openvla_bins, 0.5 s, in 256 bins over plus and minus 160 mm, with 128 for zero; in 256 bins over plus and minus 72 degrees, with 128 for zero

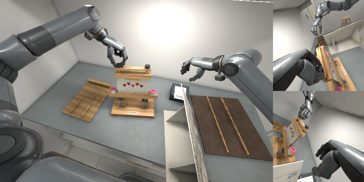R 259 -80 584, -16 48 86, -57 -76 32, 34, tips 17 22 123, 26 72 125, 6 73 125, -15 72 121. L -95 -140 598, -1 78 63, -99 9 -14, 18, tips 18 -32 123, 25 -67 125, 6 -64 124, -13 -42 58. Base. Head 17 49. Camera 686, 0 -66 -75

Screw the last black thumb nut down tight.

128 128 128 128 128 128 91 128 128 128 128 128 128 128 128 128 128 128 128 128 128 127 128 140 136 7 127 128 127 128 128 128 128 128 128 128 127 127 128 128 128 128 128
